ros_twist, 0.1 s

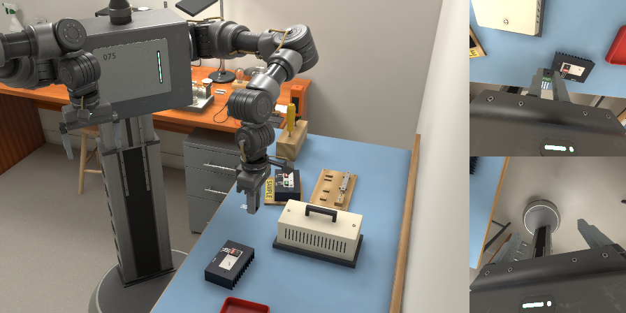R 346 -173 308, 0 0 -100, 0 -100 0, 110. L 563 171 156, -1 -1 -100, 63 -78 0, 19. Base. Camera 1478 -300 941, -77 36 -52, 42 91 -1

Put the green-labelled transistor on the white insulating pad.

right_twist: {linear: {x: 0.000, y: 0.000, z: 0.000}, angular: {x: 0.00, y: 0.00, z: 0.00}}
right_gripper: {position: 0.110}
left_twist: {linear: {x: 0.118, y: -0.221, z: -0.087}, angular: {x: 0.03, y: 0.00, z: -0.05}}
left_gripper: {position: 0.014}
cmd_vel: {linear: {x: 0.000, y: 0.000}, angular: {z: 0.00}}
